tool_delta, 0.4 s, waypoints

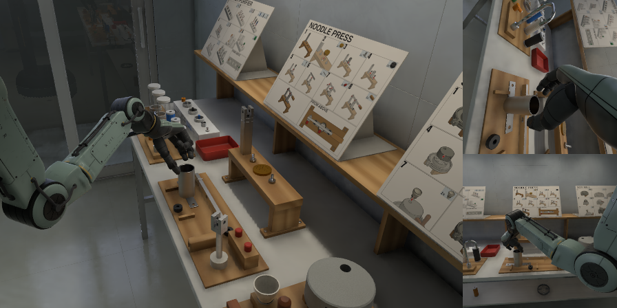R -143 624 1066, 47 87 -13, 26 0 97, 70, tips 20 11 149, 31 100 150, 8 101 150, -14 48 80. Camera 746, 1 49 87, 100 -2 0

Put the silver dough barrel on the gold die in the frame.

R503501514499500500501t500500500i500500500m500500500r500499499
